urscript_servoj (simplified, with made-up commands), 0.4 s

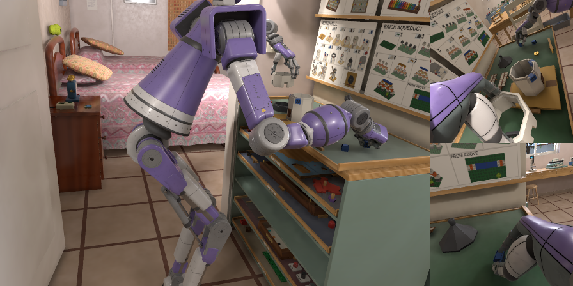R joints 34 35 1 101 47 -53 40, 563 -273 840, 27 59 -76, 92 -39 2, 6, tips 15 33 124, 15 63 125, 7 44 68, -10 42 60. L joints 69 57 -23 112 85 -84 -17, 479 229 995, 0 0 -100, -57 82 0, 93, tips 15 7 124, 24 -102 126, 6 -100 126, -10 -43 55. Torso joints 409. Base. Camera -307 -1200 1235, 30 89 -35, 95 -30 5
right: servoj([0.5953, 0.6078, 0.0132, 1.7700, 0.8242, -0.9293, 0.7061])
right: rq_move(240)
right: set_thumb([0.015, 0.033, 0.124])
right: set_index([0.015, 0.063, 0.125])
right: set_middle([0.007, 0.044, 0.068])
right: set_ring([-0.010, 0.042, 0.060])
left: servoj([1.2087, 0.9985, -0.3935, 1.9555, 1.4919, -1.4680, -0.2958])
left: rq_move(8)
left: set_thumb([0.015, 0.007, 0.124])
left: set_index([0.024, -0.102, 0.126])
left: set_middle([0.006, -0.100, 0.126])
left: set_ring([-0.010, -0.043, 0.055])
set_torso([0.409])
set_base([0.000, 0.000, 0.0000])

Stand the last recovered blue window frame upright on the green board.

right: servoj([0.7556, 0.6743, -0.2003, 1.8400, 0.5421, -1.1415, 0.6559])
right: rq_move(253)
right: set_thumb([0.015, 0.036, 0.123])
right: set_index([0.015, 0.061, 0.124])
right: set_ring([-0.010, 0.042, 0.059])
left: rq_move(48)
left: set_thumb([0.016, -0.010, 0.127])
left: set_index([0.023, -0.091, 0.128])
left: set_middle([0.006, -0.093, 0.126])
